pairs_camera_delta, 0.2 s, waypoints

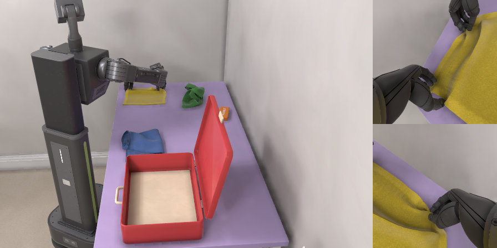R -183 -228 2525, -1 87 48, 15 -48 87, 2, tips 14 35 102, 17 50 105, 3 50 105, -10 44 102, -23 46 92. L -380 -227 2518, -4 91 42, -42 37 -83, 40, tips 12 -16 104, 17 -69 103, 4 -68 104, -11 -63 102, -24 -65 92. Base. Camera 1097, 0 -86 -51

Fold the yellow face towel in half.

R: position x=+0 y=+1 z=+1 rotation rx=-0.1 ry=+0.0 rz=+0.0 grip=-2 thumb thumb_x=+1 thumb_y=+17 thumb_z=-8 index index_x=-1 index_y=-14 index_z=-5 middle middle_x=+1 middle_y=-5 middle_z=-2 ring ring_x=+0 ring_y=+0 ring_z=+0 little little_x=+0 little_y=+0 little_z=+0 | L: position x=+0 y=-1 z=+4 rotation rx=-0.2 ry=-0.1 rz=+0.0 grip=+15 thumb thumb_x=+1 thumb_y=+7 thumb_z=+0 index index_x=+0 index_y=-10 index_z=+1 middle middle_x=+0 middle_y=-10 middle_z=+1 ring ring_x=+0 ring_y=-6 ring_z=+0 little little_x=+1 little_y=-6 little_z=+0 | base forward=+0 left=+0 turn_left=+0.0
